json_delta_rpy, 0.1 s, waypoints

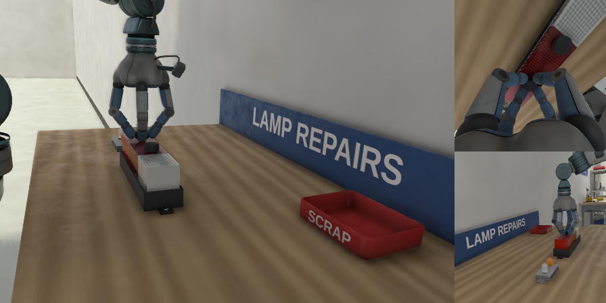R 461 -20 950, 0 0 -100, -99 13 0, 21, tips 0 -20 157, 20 0 157, 0 21 157, -20 0 157. Base. Camera 340 -815 1130, 36 90 -27, 93 -36 5

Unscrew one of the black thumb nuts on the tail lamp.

{"arm": {"position": {"x": 0.0, "y": 0.0, "z": -0.1}, "rotation": {"roll": 0.0, "pitch": 0.0, "yaw": -2.6}, "grip": 0.11, "thumb": {"thumb_x": 0.0, "thumb_y": -1.2, "thumb_z": -0.2}, "index": {"index_x": 0.2, "index_y": 0.0, "index_z": -0.1}, "middle": {"middle_x": 0.0, "middle_y": 0.2, "middle_z": -0.2}, "ring": {"ring_x": -1.2, "ring_y": 0.0, "ring_z": -0.2}}, "base": {"forward": 0.1, "left": 0.0, "turn_left": 0.0}}
